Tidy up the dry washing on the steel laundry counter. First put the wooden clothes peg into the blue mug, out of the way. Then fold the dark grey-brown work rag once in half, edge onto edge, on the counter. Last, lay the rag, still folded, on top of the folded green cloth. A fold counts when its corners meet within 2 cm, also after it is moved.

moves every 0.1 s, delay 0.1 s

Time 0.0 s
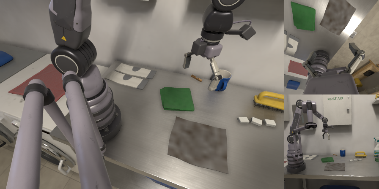C545 R537564327500600499542499409092

hold
R502502503500498500500
R505506509500495499493
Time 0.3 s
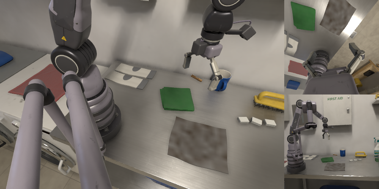C545 R537564327500600499542499409092

R509512516501490498500
R513518524501486498489
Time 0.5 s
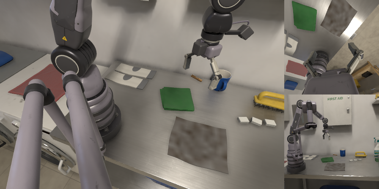C545 R539565330501600500547499412086

R517522530501482497500
R520525535501479496490
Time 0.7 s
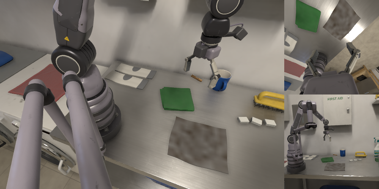C545 R542570336503600501557499418079

R521526537501477496500
R521527537502477497490
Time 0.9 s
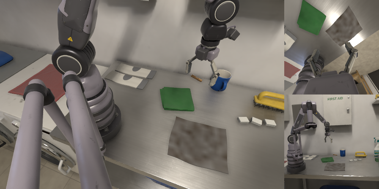C545 R547576344505600502570498429073

R521527537502477497500
R521527538502477496490
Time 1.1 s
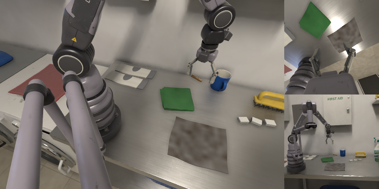C545 R551582352507600504582497443066

R521527537502477496500
R521527537502477496490
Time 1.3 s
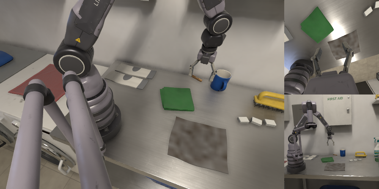C545 R556588361509599507591495458059

R521526537501478496500
R521527537501478496490
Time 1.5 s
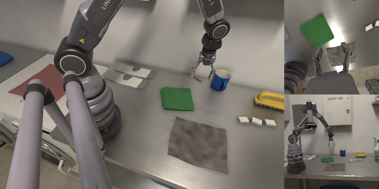C545 R561594369510599510596493475053

R521527538502477496500
R521527538502477496491
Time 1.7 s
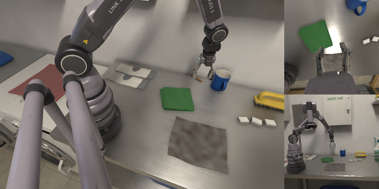C545 R566600377511599512599490491046

R521527538502477496500
R520527538502477496492
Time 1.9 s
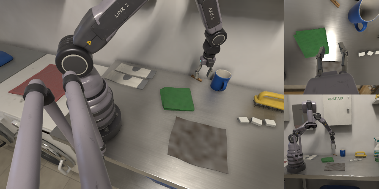C545 R570606386511598515599487509040

R519527538502477496500
R519527538501478496495
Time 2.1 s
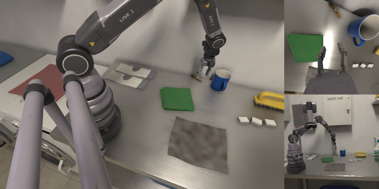C545 R575612394511598519595484526035

R516525537501479497500
R514523534502480497500
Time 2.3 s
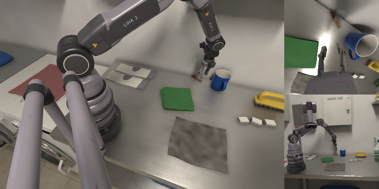C545 R579618402510597521589482542032

R511519527502484497500
R507513520501489498500
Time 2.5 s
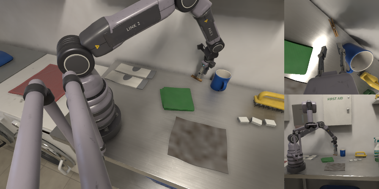C545 R582623410509597524582480554032

R504507511500494499500
R502503504500498499500
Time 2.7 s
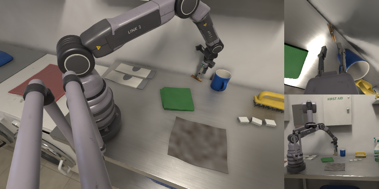C545 R583625413508597524577479560032

hold
hold
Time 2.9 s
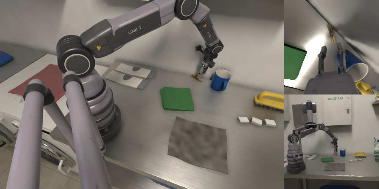C545 R583626414508597524577478560032

R500501500
R502509503
R504518506501499500497
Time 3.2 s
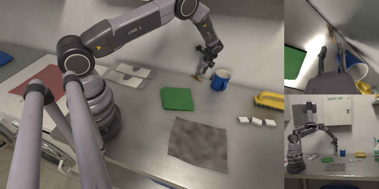C545 R583626414509597525577478560032

R504520506
R503518505500499500496
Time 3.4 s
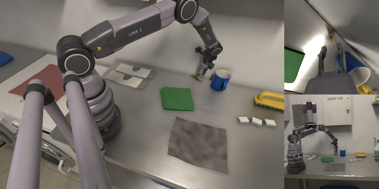C545 R584630415508596525576478561031

R502516505
R502514504
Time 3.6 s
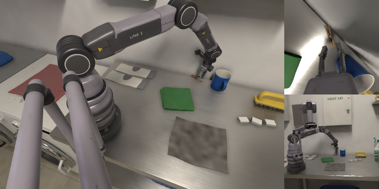C545 R585634416508596525576478561027

R501508502
hold
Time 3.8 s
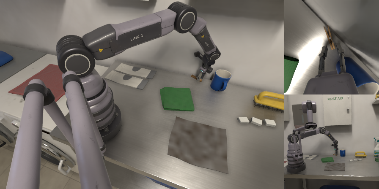C545 R585637417508596525576478561027

hold
R500501500500500500473
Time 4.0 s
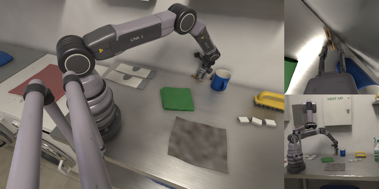C545 R586637417508596525576478561027

hold
hold
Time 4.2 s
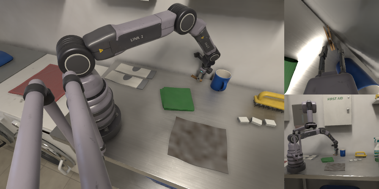C545 R585637417508597525576478561024

R500500500
hold
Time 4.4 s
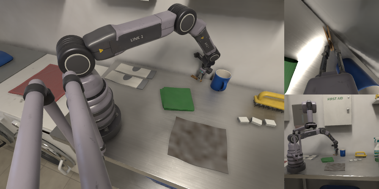C545 R585637417508596525576478561012

hold
hold
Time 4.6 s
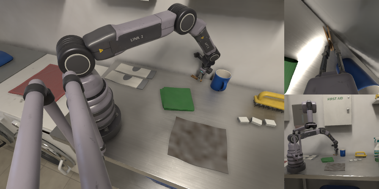C545 R585637417508596525576478561012

hold
hold
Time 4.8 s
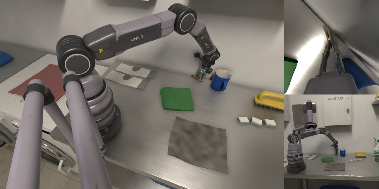C545 R585637417508596525576478561011

hold
R497495493497501500500
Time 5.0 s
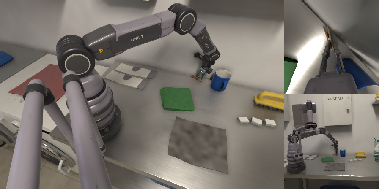C545 R585637417508596525576478561011

R495488486494501499500
R495481480490499495500
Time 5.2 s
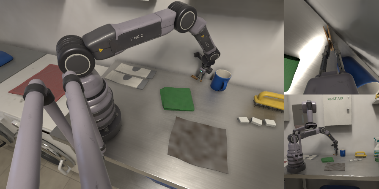C545 R585636415508597522576479561011

R496476476488496490500
R501471476489490485500
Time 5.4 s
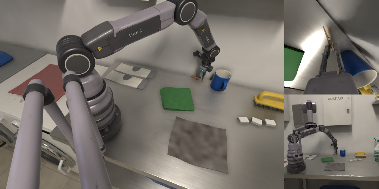C545 R584631410513598514574481564011

R506469478491483482500
R509469479493479482500
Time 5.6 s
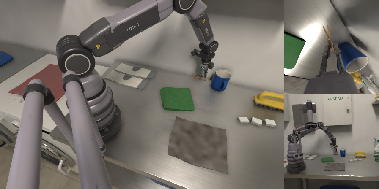C545 R584625405524597509565477573011

R511469481493479483500
R514471485493478485500
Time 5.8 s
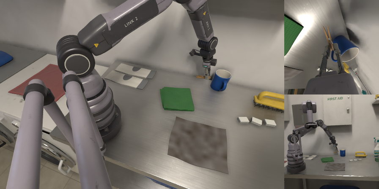C545 R586618401536593509549474583011

R517473489492478486500
R520475495490479487500
